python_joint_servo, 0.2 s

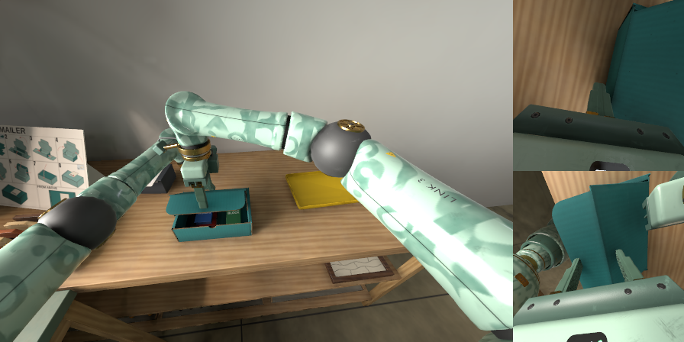R joints 102 -4 -86 65 134 -117 22, 505 67 180, -7 1 -100, 99 -8 -7, 62. L joints 82 5 -58 34 108 -101 -40, 650 75 65, -2 -37 -93, -100 7 0, 0. Torso joints 290. Base. Head -10 39. Camera 170 -14 517, 77 -13 -63, -17 -99 0
right.servo_j([1.777, -0.065, -1.503, 1.127, 2.339, -2.042, 0.390])
right.gripper.move(0.062)
left.servo_j([1.426, 0.092, -1.016, 0.595, 1.878, -1.760, -0.703])
left.gripper.move(0.000)
torso.move(0.290)
base.move(0.000, 0.000, 0.000)
head.move(-0.168, 0.681)

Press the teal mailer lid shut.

right.servo_j([1.776, -0.065, -1.503, 1.128, 2.336, -2.040, 0.389])
left.servo_j([1.421, 0.088, -1.017, 0.590, 1.869, -1.748, -0.709])
